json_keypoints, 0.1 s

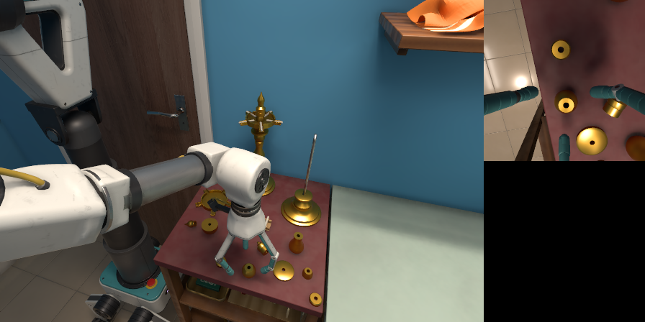R 521 -107 57, 1 1 -100, 64 77 2, 76, tips 0 -45 200, 38 22 200, -38 22 200. Camera 619 -446 638, -24 76 -60, 95 30 -1
{"arm": {"points": [519.8, -108.4, 176.9, 490.1, -143.5, 56.2, 551.7, -69.9, 57.8], "thumb": [0.0, -44.8, 199.5], "index": [38.3, 22.1, 199.8], "middle": [-38.3, 22.0, 199.7]}}

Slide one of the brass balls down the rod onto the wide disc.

{"arm": {"points": [518.0, -115.9, 172.2, 487.2, -152.2, 52.0, 549.0, -78.2, 52.5], "index": [39.0, 21.8, 199.8], "middle": [-38.7, 21.5, 199.8]}}
